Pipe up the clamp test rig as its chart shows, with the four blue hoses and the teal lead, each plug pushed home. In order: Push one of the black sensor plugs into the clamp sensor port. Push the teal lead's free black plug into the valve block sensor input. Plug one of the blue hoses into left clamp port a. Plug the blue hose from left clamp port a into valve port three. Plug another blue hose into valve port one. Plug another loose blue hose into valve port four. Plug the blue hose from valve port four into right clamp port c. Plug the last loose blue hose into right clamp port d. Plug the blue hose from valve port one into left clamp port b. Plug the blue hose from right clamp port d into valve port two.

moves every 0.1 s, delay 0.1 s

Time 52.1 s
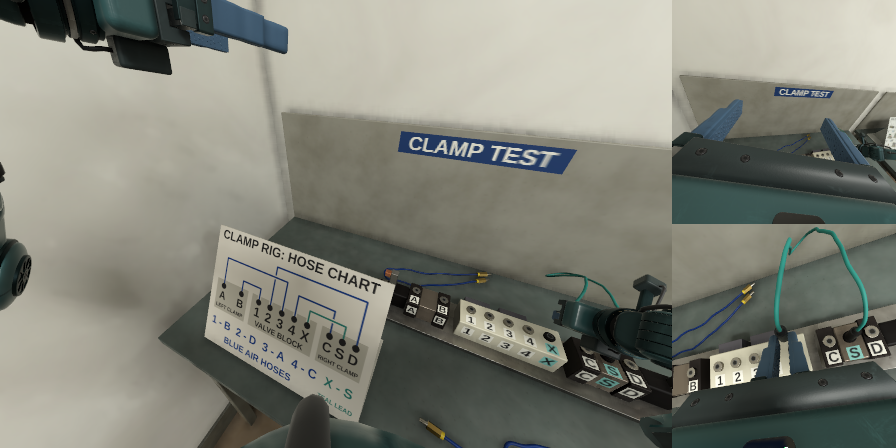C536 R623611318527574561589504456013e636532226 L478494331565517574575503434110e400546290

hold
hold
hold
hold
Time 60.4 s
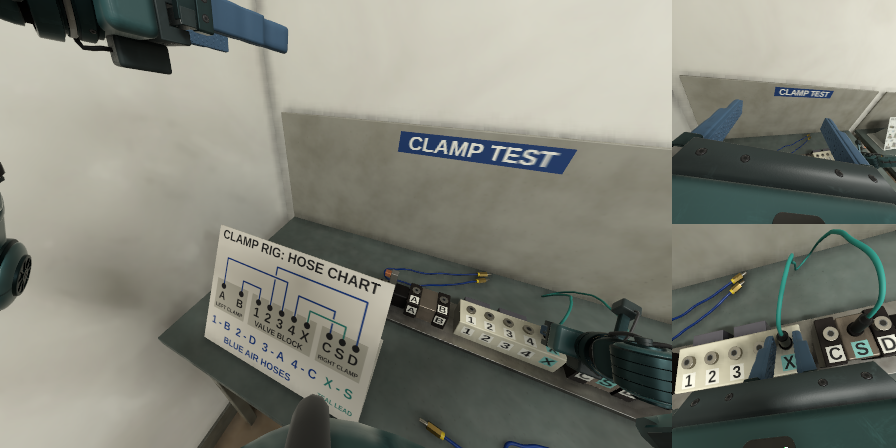C536 R623621317531571564590500457024e637535232 L478494331565517574575503434110e400546290

R493480485e496490477
R492473486499499498500
R491469490498497496500
R491473500495493491500
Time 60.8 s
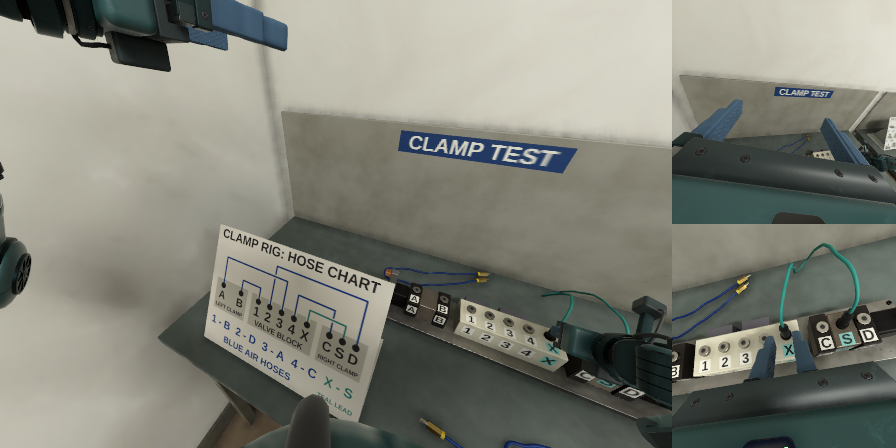C536 R620611312531571563591498458024e635531224 L478493331565517574575503434110e400546290

R492482512492490485500
R493492526488486479500
R493498534484483476500
R492500538482482475500
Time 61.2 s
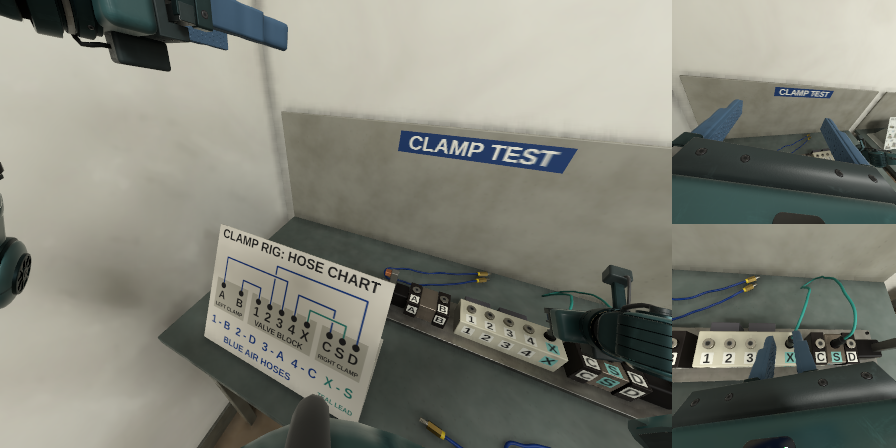C536 R617605318538571559592471476024e636531229 L478493331565517574575503434110e400546290

R492500538481482475500
R492500539479481475500
R493500539478481476500
R492500538477481478500
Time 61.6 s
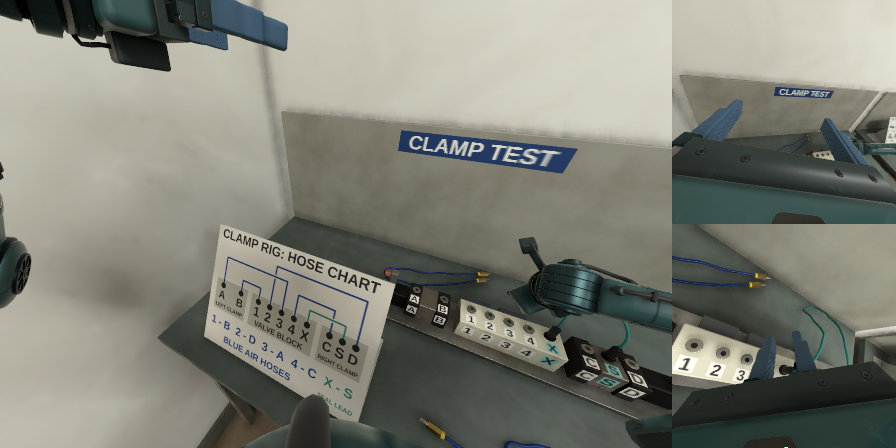C536 R614605334549571551578438512024e636543250 L478493331565517574575503434110e400546290

R492500538476481479500e483520548
R492501536475481480500e480513547
R493503535475482481500e478511544
R493511532474482482500
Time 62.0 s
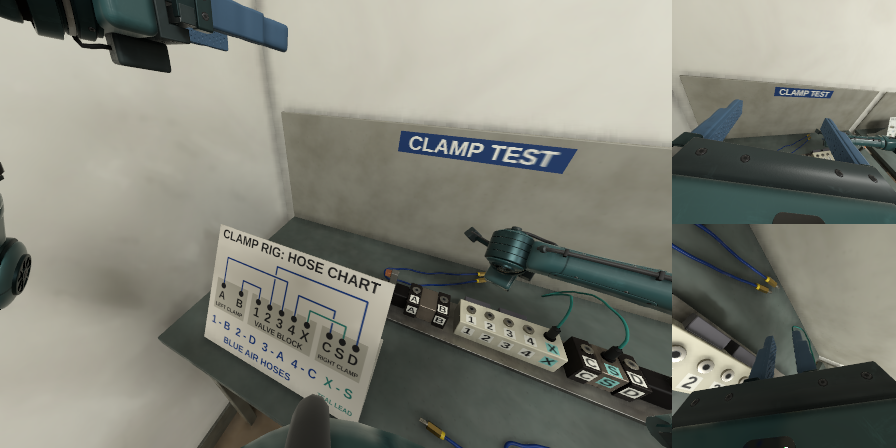C536 R610606349558571540549431553024e630552270 L478494331565517574575503434110e400546290

R494518528472481484500
R495525524472481485500
R496529522471481487500
R496533521470481488500
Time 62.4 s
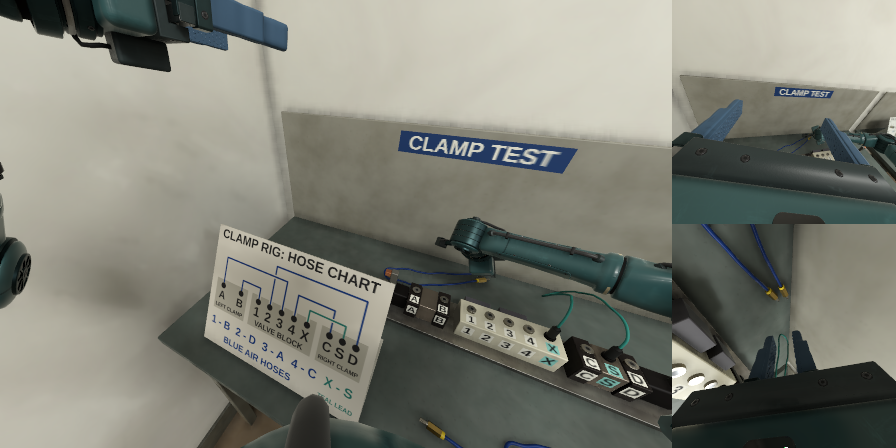C536 R608614361565571528515452586024e619557286 L478493331565517574575503434110e400546290

R496532520471482490500
R495530518472483492500
R496526516475485494500
R498516509485490497500
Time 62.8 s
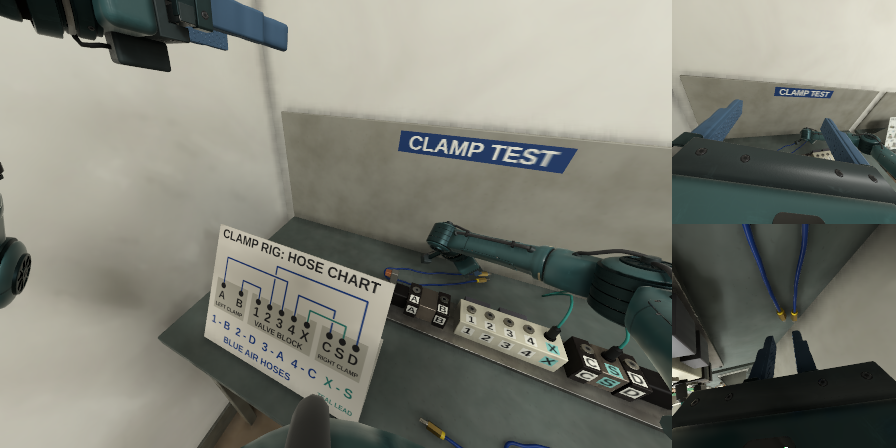C536 R606627369569571515487491599024e605562298 L478493331565517574575503434110e400546290

R499506503495496499500
hold
R500500500
R501501500500500500506
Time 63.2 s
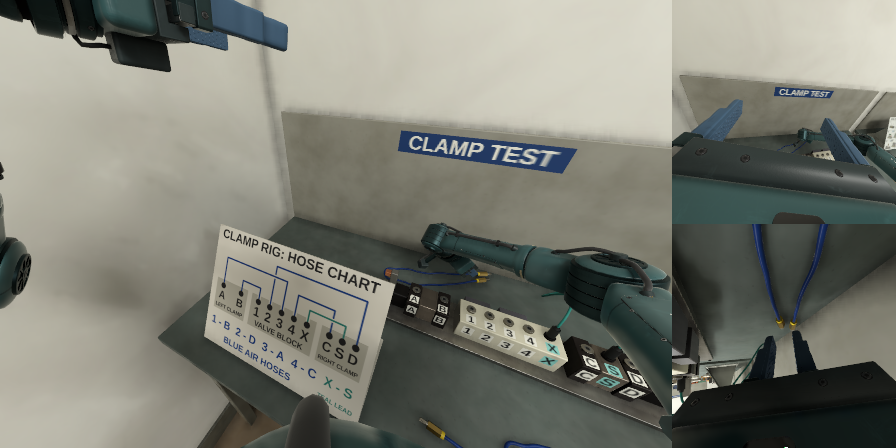C536 R605630370570571513481500598024e599564301 L478493331565517574575503434110e400546290

R505503500
R511506499
R519510499
R525513498
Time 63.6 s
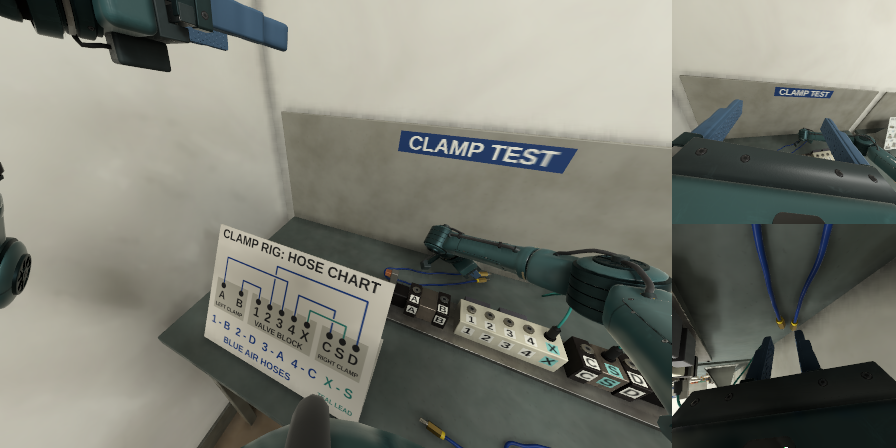C536 R608631370570571513481500598030e600564300 L478493331565517574575503434110e400546290

R526515498
R522514499
R514514499
R507513500
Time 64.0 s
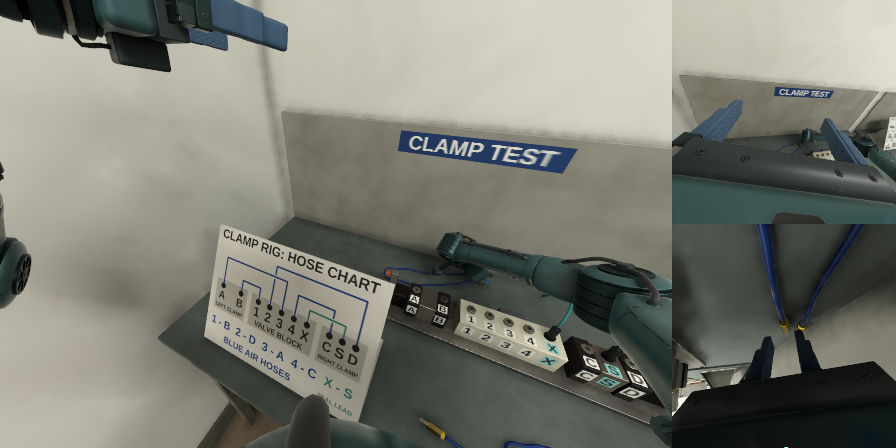C536 R618637370570571513482500598030e602567298 L478493331565517574575503434110e400546290

R501512500500499500500
R500511500
R500507500
hold
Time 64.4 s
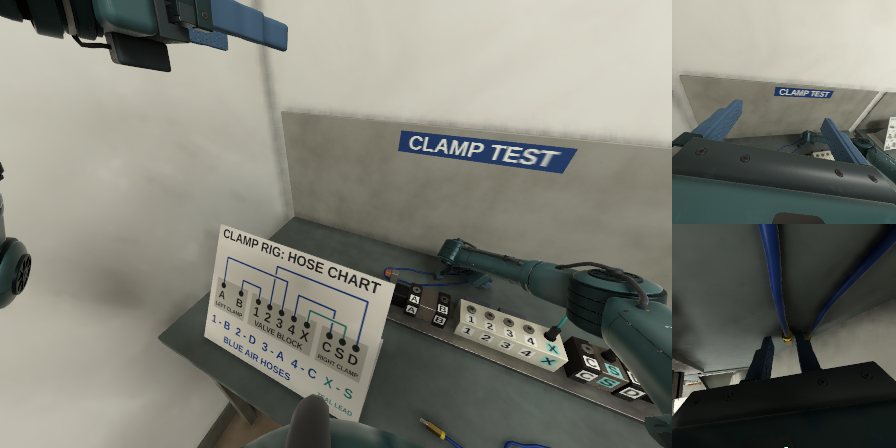C536 R619642370570571513481500598030e601569298 L478493331565517574575503434110e400546290

hold
hold
R500502501500500500470
R500501502
R500501503
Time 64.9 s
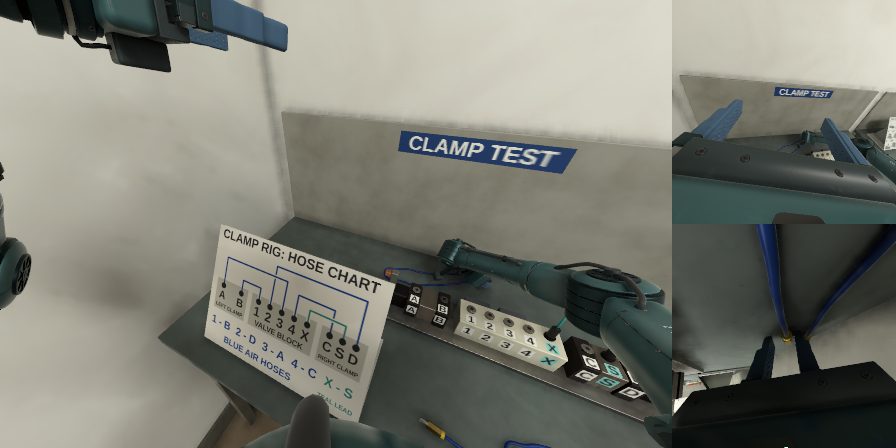C536 R619642370570570514481499598024e600569298 L478493331565517574575503434110e400546290

R500501502
R499501502
R499501502
R499501502
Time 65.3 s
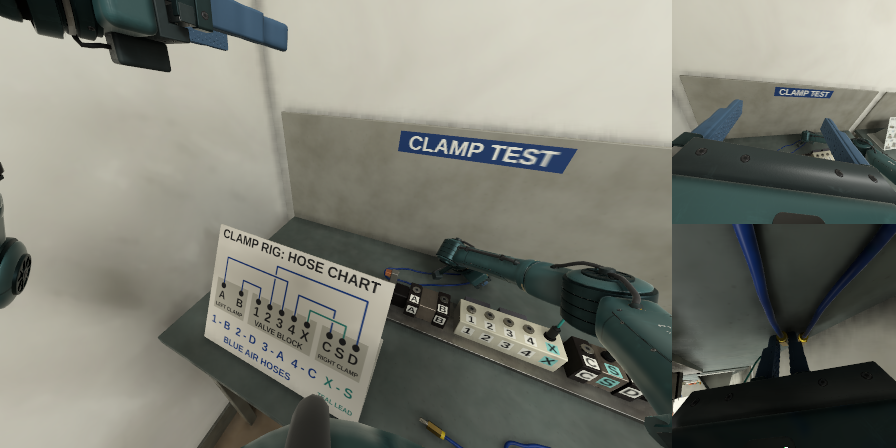C536 R619642371570570514481500598013e599570299 L478493331565517574575503434110e400546290

hold
hold
hold
R500495501
R500488500e506491501
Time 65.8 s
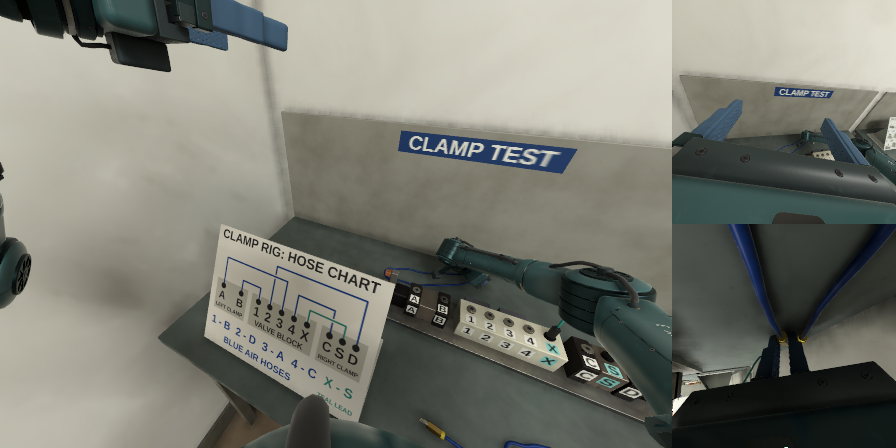C536 R619642371570570514481500598013e599570299 L478493331565517574575503434110e400546290

R500476500e511484499
R499467500
R500459500
R500456500500501501500
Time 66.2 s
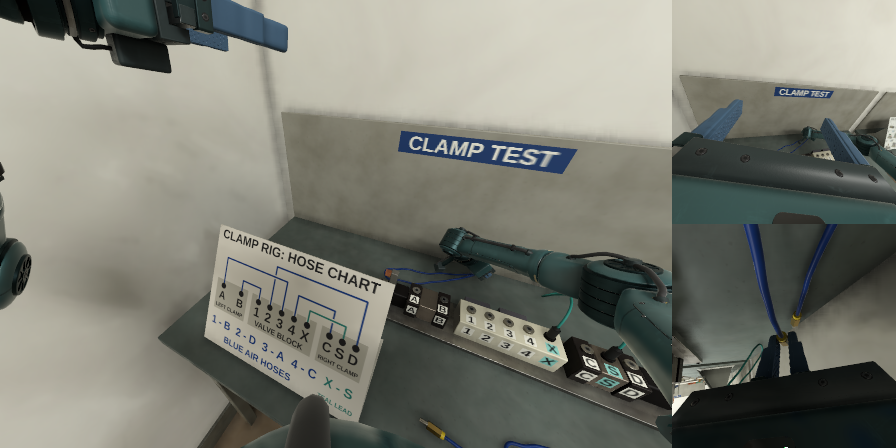C536 R619631371570570514481500598013e603564298 L478494331565517574575503434110e400546290

R497457500502502501500
R493461501506504501500
R485469501513507503500
R478476502520510506500
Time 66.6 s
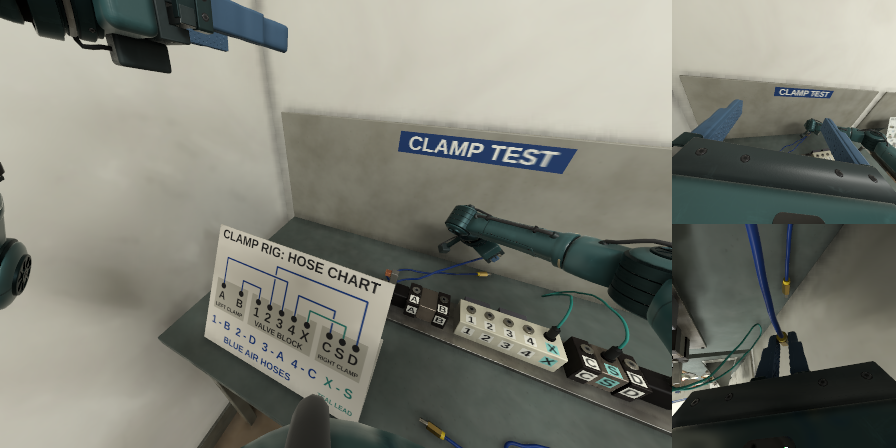C536 R617614371569571516485493599013e608557297 L478494331565517574575503434110e400546290

R470485502526512509500
R465490503530514512500e504500497
R462491503531516514500
R462491503530517517500
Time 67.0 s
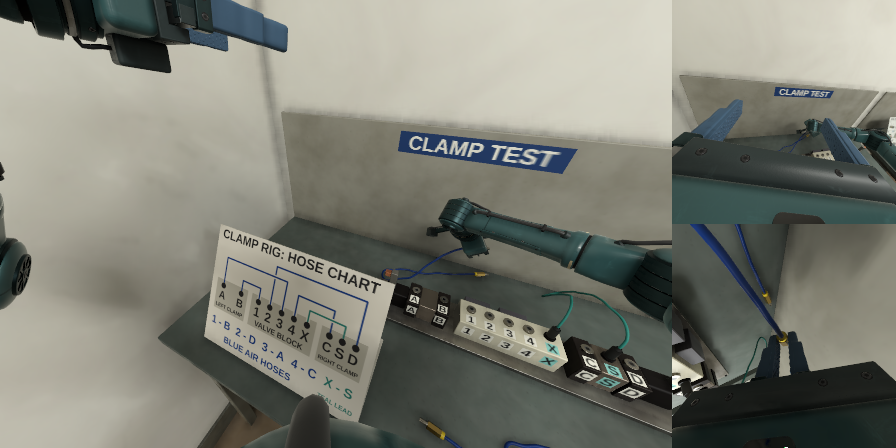C536 R604607372563571531507455589013e611556294 L478494331565517574575503434110e400546290

R463492501528516519500
R463493499527516520500
R464494494526517522500
R466496489525517524500
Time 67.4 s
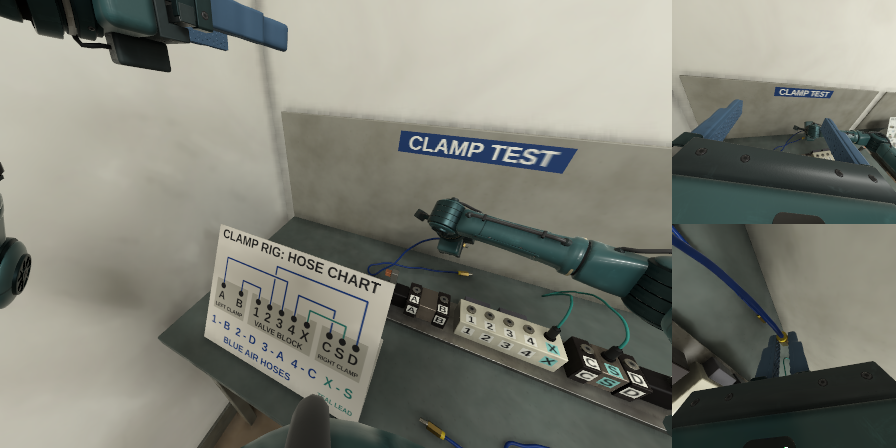C536 R588603372552572545541432561013e612558293 L478493331565517574575503434110e400546290

R469499482523517526500
R470501478521516527500
R469502476519517528500
R470501476516517529500e507510487
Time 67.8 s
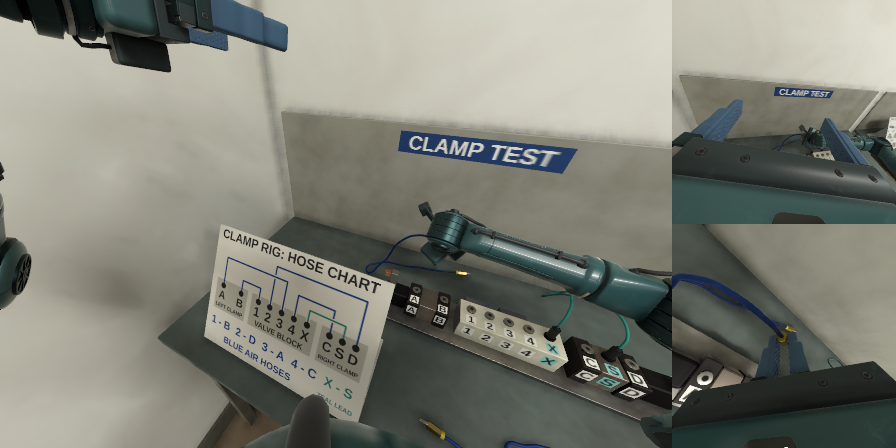C536 R575603364538572558576441525013e615563288 L478493331565517574575503433110e400546290

R470502476514518531500e506509488
R471502476513517531500e505509488
R473506478510515528500
R477510482507513524500
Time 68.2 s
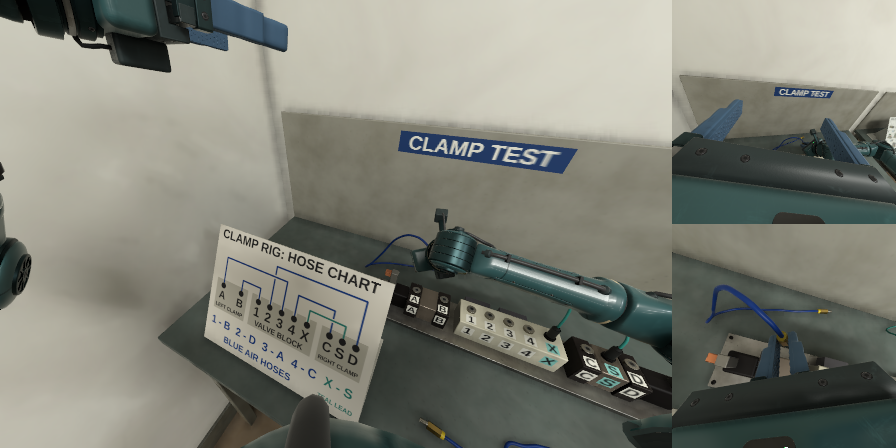C536 R563603354521573565597477494013e617567283 L478494331565517574575503433110e400546290

R484517487504509517500
R491520492502505510500
R496515496501502505500
hold
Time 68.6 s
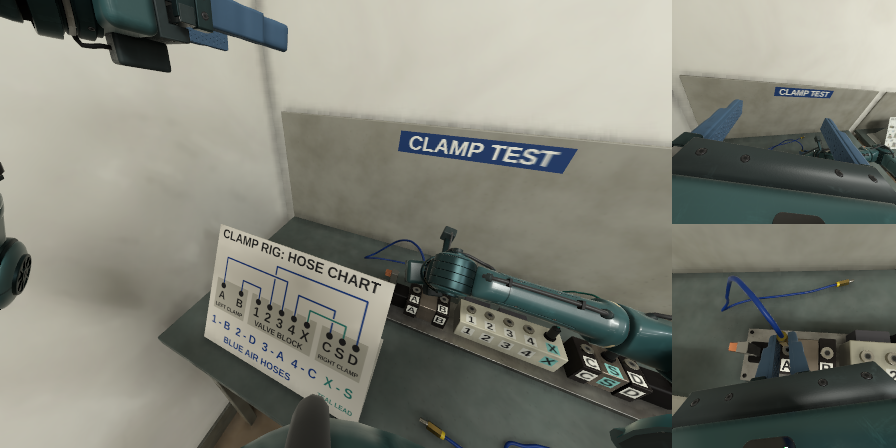C536 R557610349513574566598499482013e618573279 L478494331565517574575503434110e400546290

hold
R500500500
hold
hold
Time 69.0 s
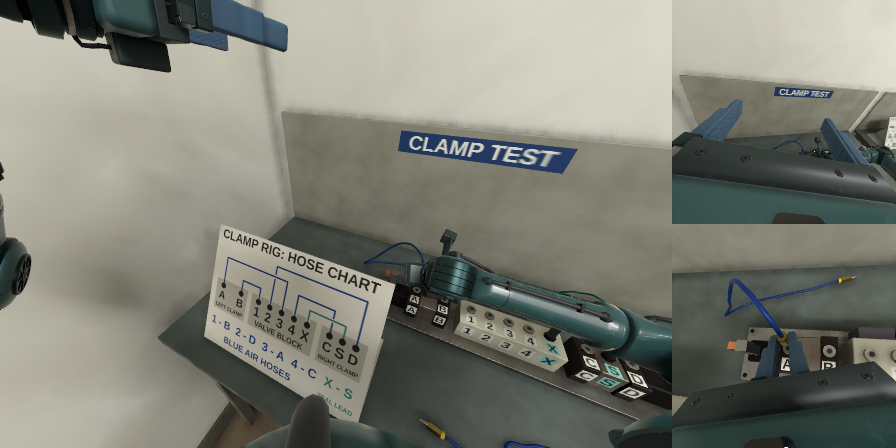C536 R557611349512574566598500482013e618573279 L478493331565517574575503434110e400546290

hold
hold
R500503500
R500506499
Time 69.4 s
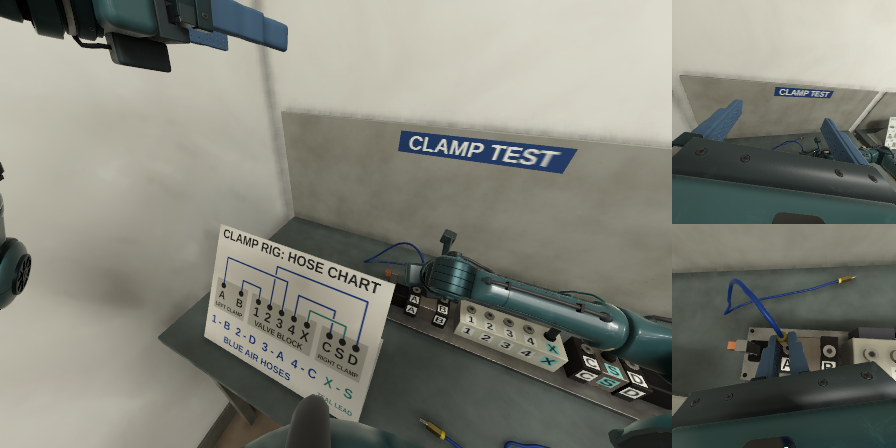C536 R557611349512574566598500482013e618573279 L478493331565517574575503434110e400546290

R500509498
R500510497
hold
hold
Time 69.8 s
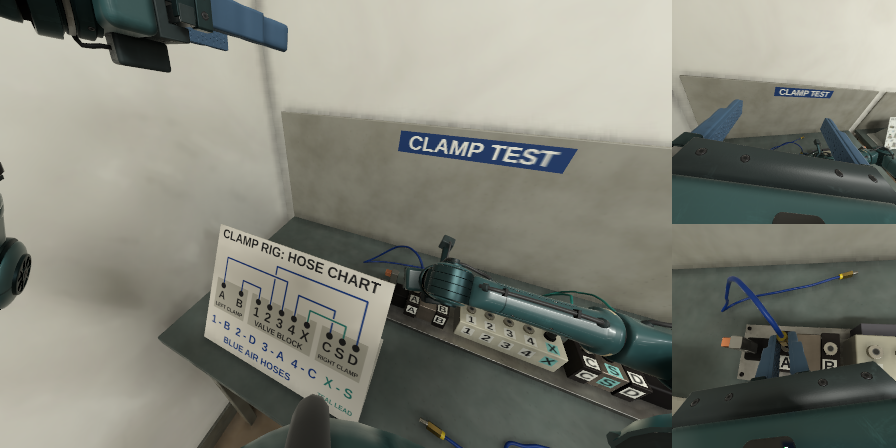C536 R557615348512574566598500482013e618574278 L478493331565517574575503434110e400546290

R499500500
hold
hold
R500502500
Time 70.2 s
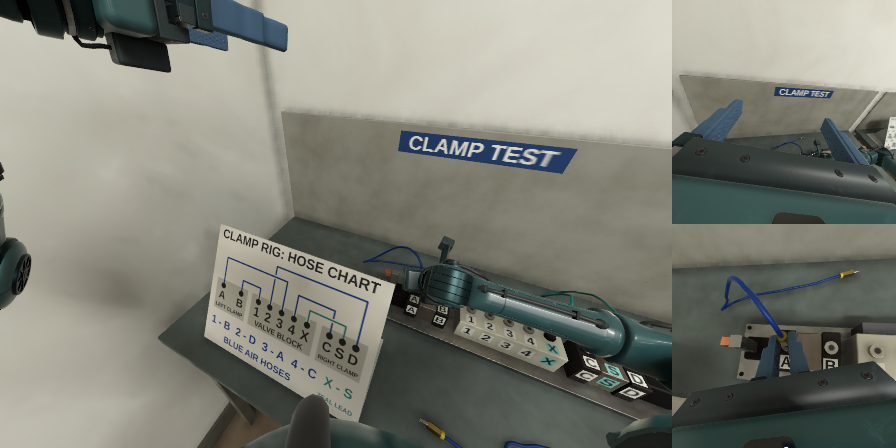C536 R557615348512574566598500482013e617575278 L478493331565517574575503434110e400546290

R500504500
R500506500
R500507500
R500507500
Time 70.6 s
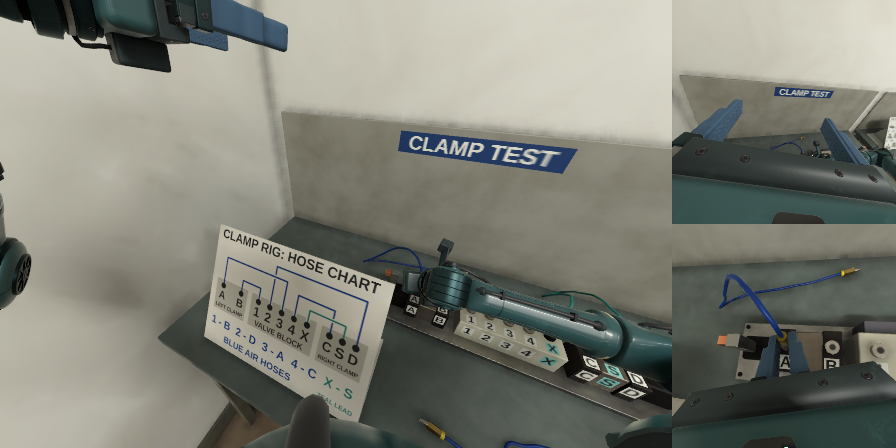C536 R557617348512574566598500482013e617575278 L478494331565517574575503434110e400546290

R500507500
hold
hold
hold
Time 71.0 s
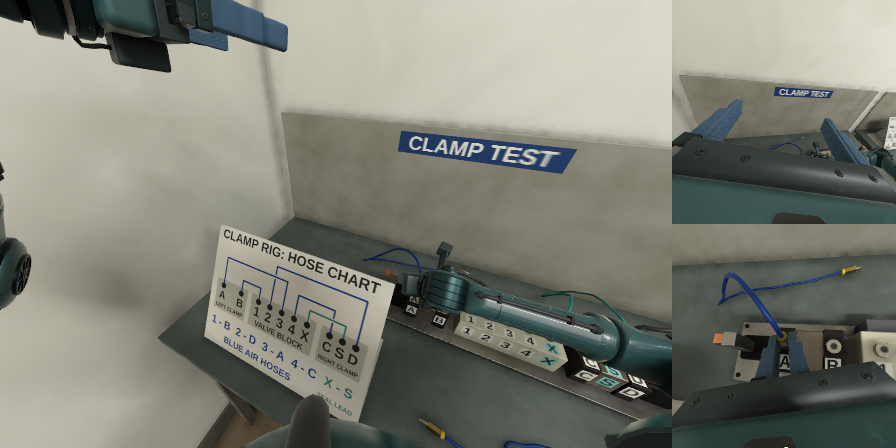C536 R557618348512573567598500482013e617576277 L478493331565517574575503434110e400546290

R500506500
R500509500
R500512500
R500513500
R500516500
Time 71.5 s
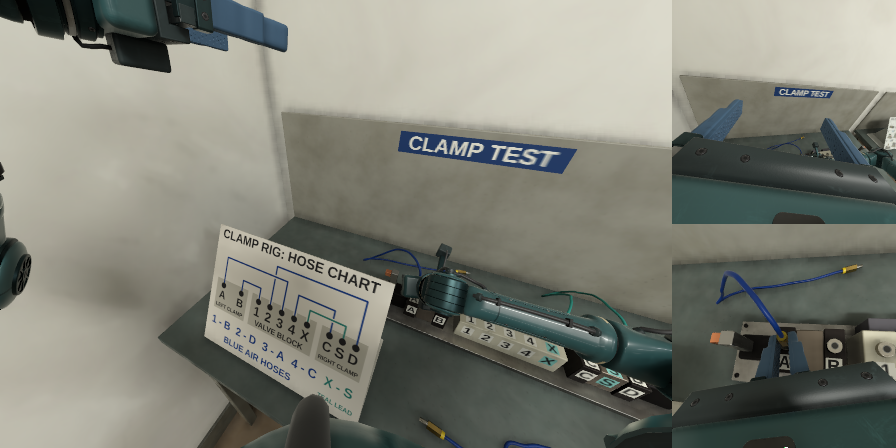C536 R557620349513573567598500482013e617577277 L478493331565517574575503434110e400546290

R500518499
R500516499499500500500
R500514499500499500500
R500514499500499500500
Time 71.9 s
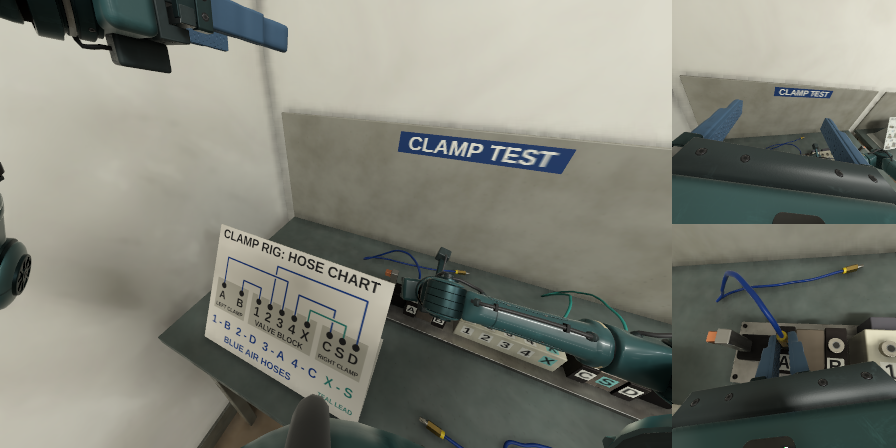C536 R557621349513571569598500481013e617578277 L478493331565517574575503434110e400546291

R500513499499499500500
R500508499496500500500
R500503499494500501500
R500500500494500501500
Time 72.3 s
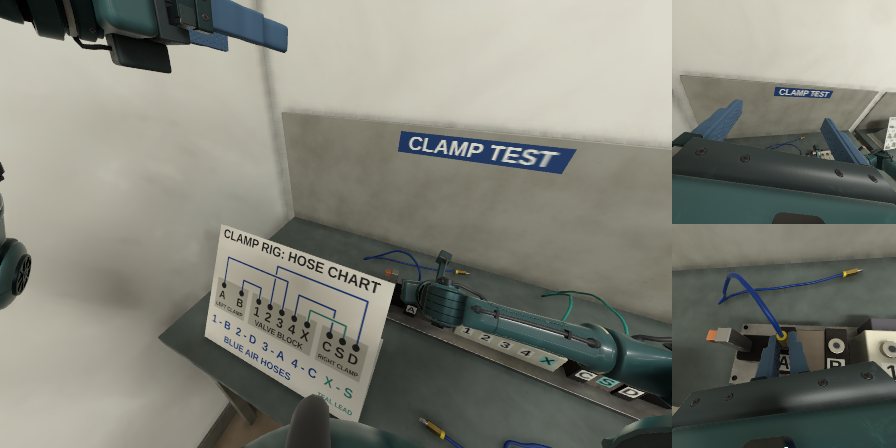C536 R557621349513569571598500482013e617578276 L478494331565517574575503434110e400546290

R500498500495500501500
R500497500e501494504
hold
hold
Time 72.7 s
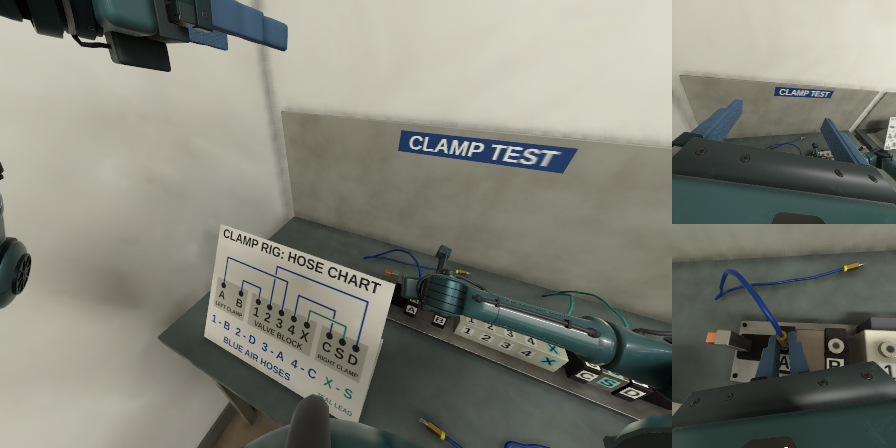C536 R557621348512574567598500482013e617577277 L478493331565517574575503434110e400546290

hold
R500499500500500500511
R501500500
R501503499
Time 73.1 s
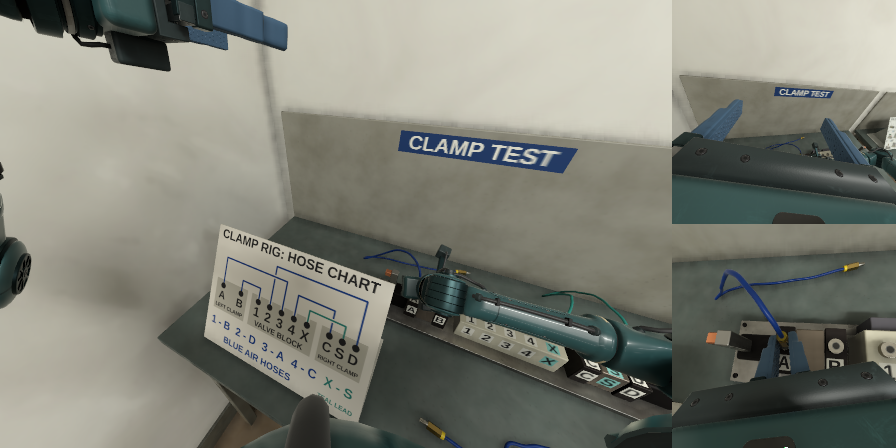C536 R557620349512573567598500482018e617576277 L478493331565517574575503434110e400546290

hold
R499499497
R498494493
R497485487
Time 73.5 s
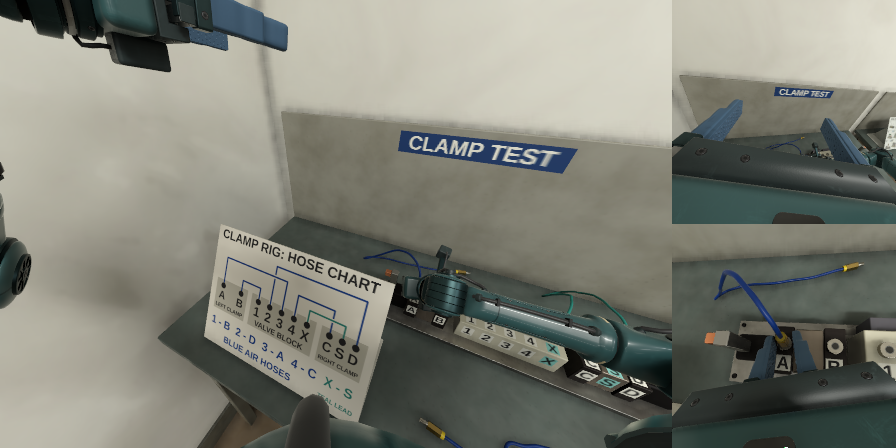C536 R557621348512574567598500482024e617576277 L478493331565517574575503434110e400546290

R497478483
R499472484500499497500
R502470488499496493500
R508475499497492487500
